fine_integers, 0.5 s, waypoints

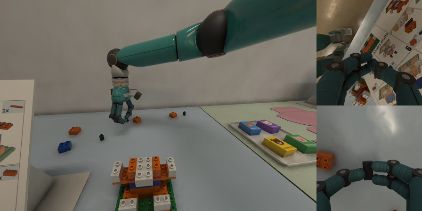R 572 -185 59, -2 4 -100, -56 83 5, 9, tips 0 -15 130, 12 11 131, -12 11 131. L 360 152 217, -1 0 -100, 100 -4 -1, 0, tips 0 5 144, 12 -3 146, -12 -3 146. Base. Head -38 23. Camera 181 -57 291, 72 -57 -39, -62 -78 0
57174,-18537,5875,9089,-29958,-729,939,0,-1522,13003,1152,1129,13109,-1152,1127,13109,35984,15235,21705,-22592,-21734,98,0,0,491,14430,1152,-305,14606,-1151,-305,14629,0,0,0,-6686,3994

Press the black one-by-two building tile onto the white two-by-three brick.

42135,-14900,11266,12638,-28533,-651,0,0,-919,12682,1151,643,12895,-1151,659,12859,35942,15202,21711,-22589,-21733,95,33,0,363,14369,1151,-163,14562,-1151,-169,14583,-9,24,-1,-6682,3993
